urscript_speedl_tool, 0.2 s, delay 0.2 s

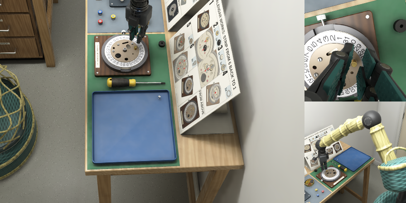R 34 1299 1095, 0 100 0, 90 0 -43, 17. Camera 1396, 6 85 53, 100 -7 0

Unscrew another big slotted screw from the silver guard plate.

speedl(in_tool([0.003, -0.005, 0.008, -0.04, 0.00, 0.02]), a=5)
rq_move(216)
